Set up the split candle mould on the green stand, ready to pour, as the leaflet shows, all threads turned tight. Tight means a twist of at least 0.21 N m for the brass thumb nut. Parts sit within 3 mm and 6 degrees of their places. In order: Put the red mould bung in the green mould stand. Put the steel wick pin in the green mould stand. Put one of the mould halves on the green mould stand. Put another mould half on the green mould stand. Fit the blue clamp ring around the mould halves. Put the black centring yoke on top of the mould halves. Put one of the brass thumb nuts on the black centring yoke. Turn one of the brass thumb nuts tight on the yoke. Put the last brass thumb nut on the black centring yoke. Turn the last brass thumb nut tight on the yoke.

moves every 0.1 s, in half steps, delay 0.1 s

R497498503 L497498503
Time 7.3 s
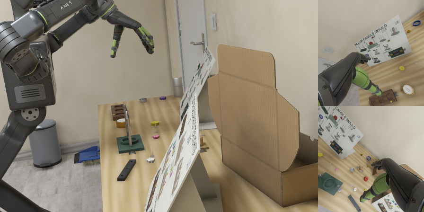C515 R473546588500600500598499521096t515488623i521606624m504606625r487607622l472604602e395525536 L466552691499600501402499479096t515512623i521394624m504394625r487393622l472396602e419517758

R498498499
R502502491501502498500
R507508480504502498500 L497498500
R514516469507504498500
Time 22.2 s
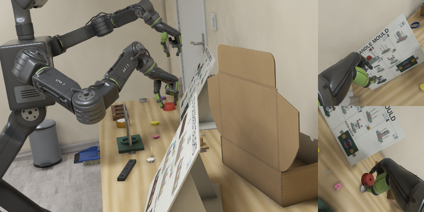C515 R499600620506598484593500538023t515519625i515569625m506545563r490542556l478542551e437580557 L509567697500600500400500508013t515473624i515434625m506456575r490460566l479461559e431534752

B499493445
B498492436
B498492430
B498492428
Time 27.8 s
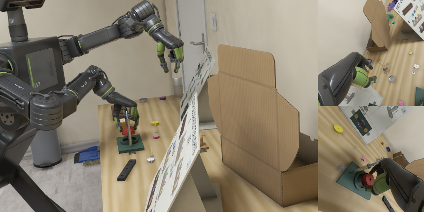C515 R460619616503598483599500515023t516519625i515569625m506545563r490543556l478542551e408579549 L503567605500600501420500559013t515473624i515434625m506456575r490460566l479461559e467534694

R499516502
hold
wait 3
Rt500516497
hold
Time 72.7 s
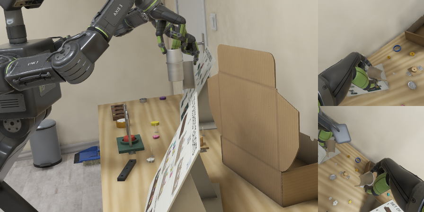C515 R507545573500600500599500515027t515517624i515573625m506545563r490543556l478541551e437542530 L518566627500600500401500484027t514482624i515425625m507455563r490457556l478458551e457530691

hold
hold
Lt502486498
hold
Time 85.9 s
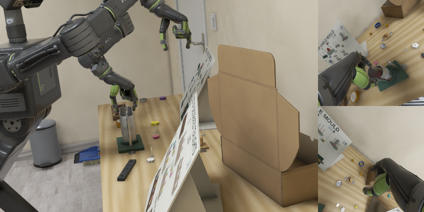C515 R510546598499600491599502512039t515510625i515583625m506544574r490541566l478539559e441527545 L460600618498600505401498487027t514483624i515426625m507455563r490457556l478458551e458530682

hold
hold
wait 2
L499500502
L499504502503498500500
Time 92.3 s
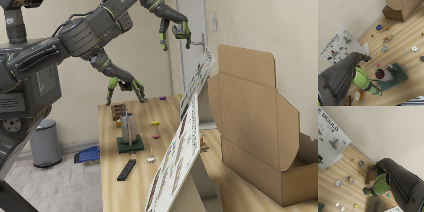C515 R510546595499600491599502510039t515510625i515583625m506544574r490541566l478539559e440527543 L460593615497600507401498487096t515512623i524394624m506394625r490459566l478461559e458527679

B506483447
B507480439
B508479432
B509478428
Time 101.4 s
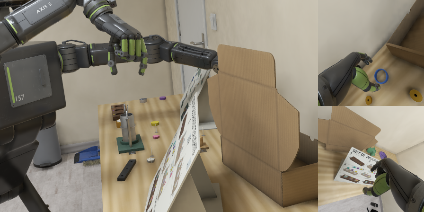C515 R476546504494600493591502459039t515510625i515583625m506544574r490541566l478539559e390527493 L572615594499600500401499513074t515498624i524408625m506408625r490460566l479461559e488553644

hold
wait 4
L494494498
hold
hold
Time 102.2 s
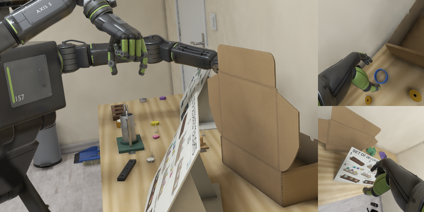C515 R476546504494600493591502459039t515510625i515583625m506544574r490541566l478539559e390527493 L572614593499600500401499513074t515498624i524408625m506408625r490460566l479461559e488553644

hold
L493524502500500497500
L493548502e501520493
L495554503e502524486
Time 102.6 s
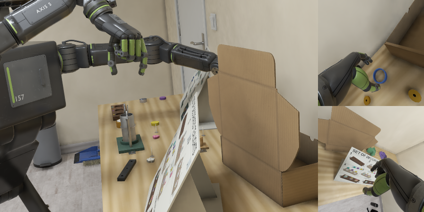C515 R476546504494600493591502459039t515510625i515583625m506544574r490541566l478539559e390527493 L571618593500600500401500513074t515498624i524408625m506408625r490460566l479461559e488554644

L497540500e500524484
L496522499e498516490
Le501506490
hold
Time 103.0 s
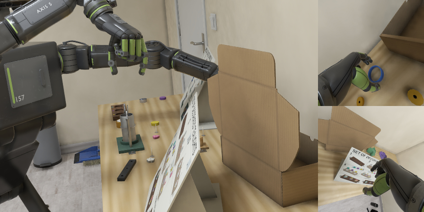C515 R476546504494600493591502459039t515510625i515583625m506544574r490541566l478539559e390527494 L571626593501600500401501513074t515498624i524408625m506408625r490460566l479461559e488558642

hold
hold
hold
hold
L496506502
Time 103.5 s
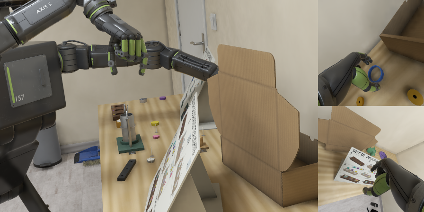C515 R476546504494600493591502459039t515510625i515583625m506544574r490541566l478539559e390527493 L571626593501600500401501513074t515498624i524408625m506408625r490460566l479461559e487558642

L497514503
L499518502
L497514500
L494508500
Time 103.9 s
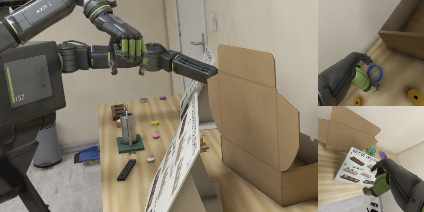C515 R476546504494600493591502459039t515510625i515583625m506544574r490541566l478539559e390527493 L572630594500600500401500513074t515498624i524408625m506408625r490460566l479461559e487560641

L496500502500498500500
L497496500
L496496499500500500500t500495500i500506500m500505500
hold
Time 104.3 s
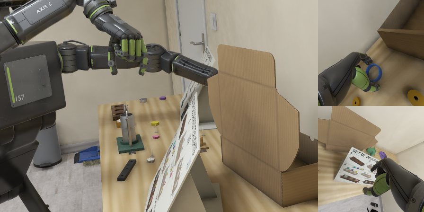C515 R476546504494600493591502459039t515510625i515583625m506544574r490541566l478539559e390527493 L572631594500600500401500512074t515498624i524409625m506408625r490460566l479461559e487560641

Lt500495500i500506500m500505500
L497496500t500495500i500506500m500505500
Lt500495500i500506500m500505500
Lt500496500i500506500m500505500
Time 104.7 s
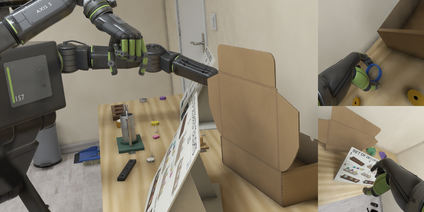C515 R476546504494600493591502459039t515510625i515583625m506544574r490541566l478539559e390527493 L572631594500600500401500512060t515491624i524417625m506416625r490460566l479461559e487560641

Lt500496500i500505500m500505500
Lt500501500i500500501m500505500
Lt500499500m501500500
Lt500494500i500502500m500501500r500499499
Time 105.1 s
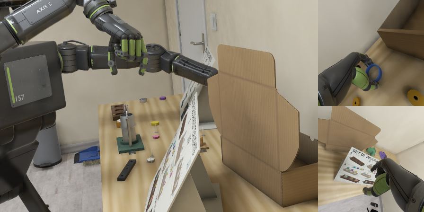C515 R476546504494600493591502459039t515510625i515583625m506544574r490541566l478539559e390527493 L572631594500600500401500512056t515491624i524420626m506420625r490460566l479461559e487560641

Lt500489499i499505499m500503499r500500497l500500498
Lt501487499i499506499m500505499
Lr500500497l500500497
Lt501488499i500507499m500507499r500500497
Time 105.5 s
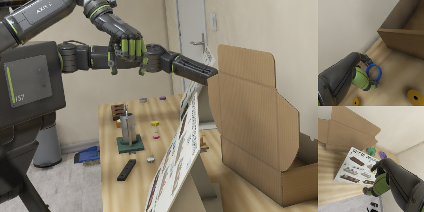C515 R476546504494600493591502459039t515510625i515583625m506544574r490541566l478539559e390527493 L572631594500600500401500512054t515488624i524420625m506420625r490460564l479461557e487560641

Lr500500497l501499498
Lr500500497l501499498
hold
L497492500r500499497l500500498
L497476500
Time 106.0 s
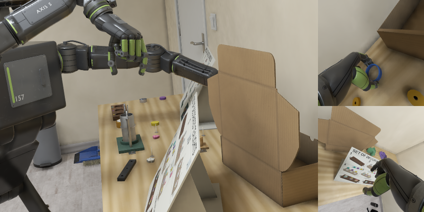C515 R476546504494600493591502459039t515510625i515583625m506544574r490541566l478539559e390527493 L572631594500600500401500512053t515489624i524421625m507420625r490460560l479460554e487560641

L493460502r500499498l500500498
L481458510500506500500
L464466516500514500500
L436472521500522500500r499499499l500499499e494470580
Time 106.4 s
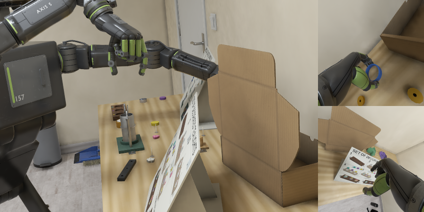C515 R476546503494600493591502459039t515510625i515583625m506544574r490541566l478539559e390527493 L570625594500600500401500514053t515489624i524421625m507420625r490459557l479460552e487557645

L409472519500528500500e482470596
L393466507500530500500e476478591
L383462490500530503500r500498499e475480574
L382462476500530503500e478484555
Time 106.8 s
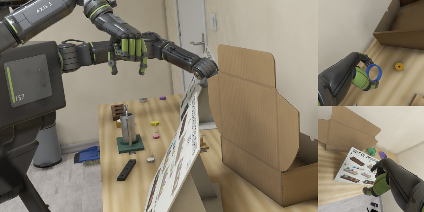C515 R476546504494600493591502459039t515510625i515583625m506544574r490541566l478539559e390527493 L553618598501600500406501533053t515489624i524421625m507420625r490458557l478459551e484551666

L385460468502528501500e484488536
L388460458502528501500e490488520
L393456451500526503500e496488507
L403458452500524503500e501486496
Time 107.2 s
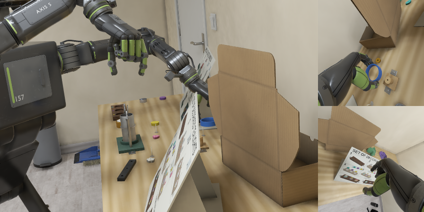C515 R476546503494600493591502459039t515510625i515583625m506544574r490541566l478539559e390527493 L528610591501600500415501553053t515489624i524421625m507420625r490457556l478459551e479548675

L415464454500520500500e505484486
L435472462500514500500
L456478472500510503500
L476486484500506503500
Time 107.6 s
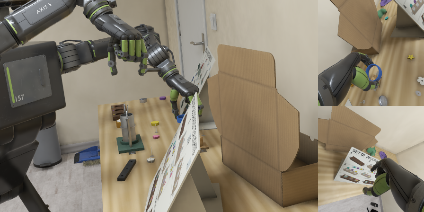C515 R476547503494600493591502459039t515510625i515583625m506544574r490541566l478539559e390527494 L510603581501600500423501564053t515489624i524421625m507420625r490457556l478459551e480545673

hold
hold
hold
hold
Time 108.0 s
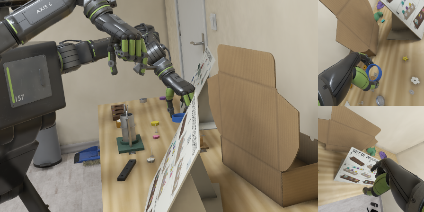C515 R476546504494600493591502459039t515510625i515583625m506544574r490541566l478539559e390527494 L508601580500600500425500566053t515489624i524421625m507420625r490457556l478459551e480544672

hold
L498498499
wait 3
B498499507
B493496520
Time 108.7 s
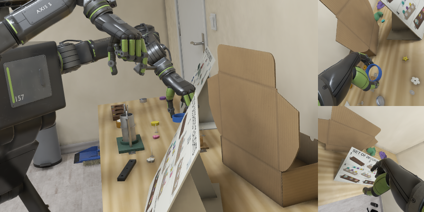C515 R476546504494600493591502459039t515510625i515583625m506544574r490541566l478539559e390527494 L508601580500600500425500566053t515489624i524421625m507420625r490457556l478459551e480544672

B487493534
B483490547
B479487558
B476485565
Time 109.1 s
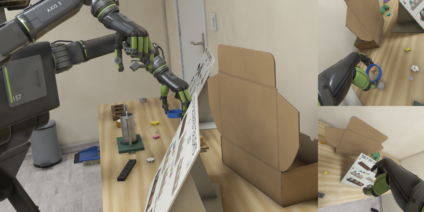C515 R480546518495600492596502471039t515510625i515583625m506544574r490541566l478539559e394527496 L502601597500600500418500557053t515489624i524421625m507420625r490457556l478459551e467544684

L497498497 B475485569
B475484571
B476485569
B478486563
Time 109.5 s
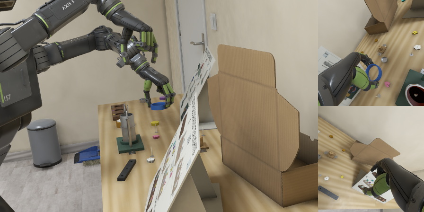C515 R482546544497600491600502491039t515510625i515583625m506544574r490541566l478539559e403527505 L487601626500600500408500538053t515489624i524421625m507420625r490457556l478459551e436544703

B481488554
B485490544
B490494530
B494497515
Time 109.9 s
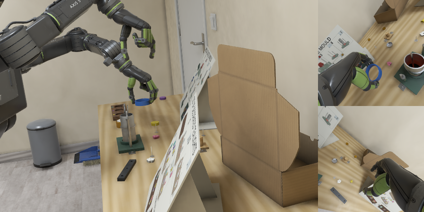C515 R480546563498600491600502507039t515510625i515583625m506544574r490541566l478539559e409527513 L473601645500600500403500523053t515489624i524421625m507420625r490457556l478459551e408544713

hold
hold
hold
hold
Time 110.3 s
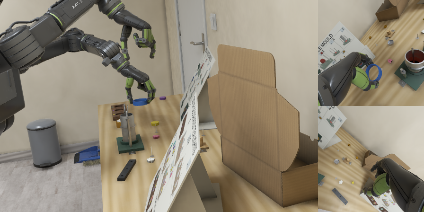C515 R481547565498600491600503508039t515510625i515583625m506544574r490541566l478539559e410527515 L472602647500600500402500522053t515489624i524421625m507420625r490457556l478459551e403544715

hold
hold
hold
hold
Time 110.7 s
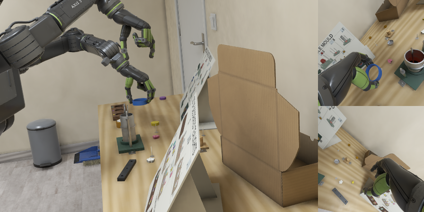C515 R480546565498600491600502508039t515510625i515583625m506544574r490541566l478539559e410527514 L471601646500600500402500522053t515489624i524421625m507420625r490457556l478459551e403544715

L491482476
L483464450
L472452422
L464450404500498500500
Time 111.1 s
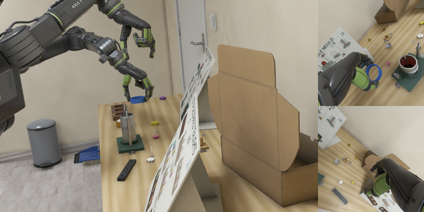C515 R481546565498600491600502508039t515510625i515583625m506544574r490541566l478539559e410527514 L470597640500600500402500522053t515489624i524421625m507420625r490457556l478459551e406542713

L460460401e550462437
L460474409
L467490431
L474500453
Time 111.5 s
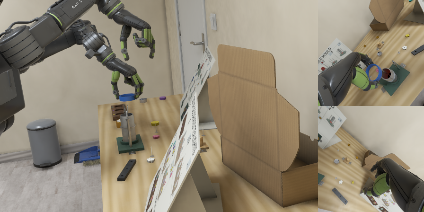C515 R481546564498600491600502508039t515510625i515583625m506544574r490541566l478539559e410527514 L462589619500600500402500521053t515489624i524421625m507420625r490457556l478459551e416535700

L486504477500500500500
L495500493
hold
hold
Lt502487499i499506500
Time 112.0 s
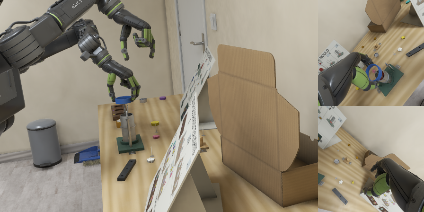C515 R480546565498600491600502508039t515510625i515583625m506544574r490541566l478539559e410527515 L459590615500600500402500521053t515489624i524421625m507420625r490457556l478459551e419534695

hold
hold
L500522500503500500500
L503546500504500501500
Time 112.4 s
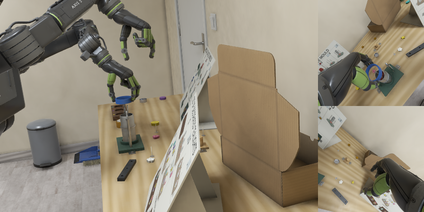C515 R480546565498600491600502508039t515510625i515583625m506544574r490541566l478539559e410527515 L460591615500600500402500521053t516489624i524420626m506420625r490457556l478459551e419534696

L501550498
L498540499e507516495
L496522499e503502497
Le501502498
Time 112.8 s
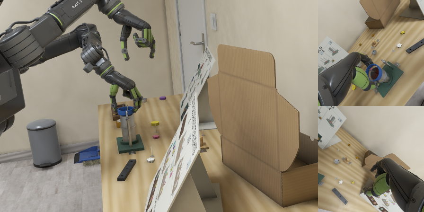C515 R481546565498600491600502508039t515510625i515583625m506544574r490541566l478539559e410527514 L460601615499600502402499521053t516489624i524421626m506420625r490457556l478459551e421539694

hold
Lt499487499
hold
hold
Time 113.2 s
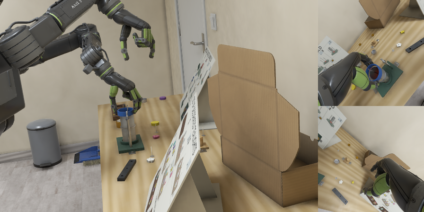C515 R480546565498600491600502508039t515510625i515583625m506544574r490541566l478539559e410527514 L460601615499600502402499521053t516489624i524421626m506420625r490457556l478459551e421539694

hold
L498498499
L500500500497500500500
L499502502
L497506500
